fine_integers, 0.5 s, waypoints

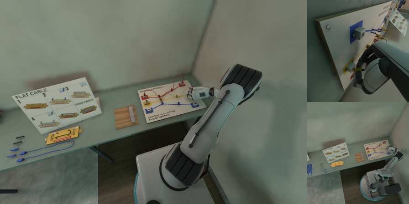R 592 -402 846, 87 -14 -47, 1 96 -27, 0, tips 20 52 153, 27 83 156, 9 64 89, -14 62 79, -31 59 72. Base. Camera 12 134 1580, 59 -18 -78, -29 -96 0
59172,-40173,84635,-1516,20657,-2902,38,2028,5168,15348,2701,8250,15630,912,6421,8914,-1400,6154,7932,-3147,5915,7196,0,0,0

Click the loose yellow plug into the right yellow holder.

59283,-40121,85098,-1481,20583,-2902,0,2750,7471,14107,3008,5901,14184,914,6419,8925,-1415,6170,7921,-3113,5952,7162,6,73,2
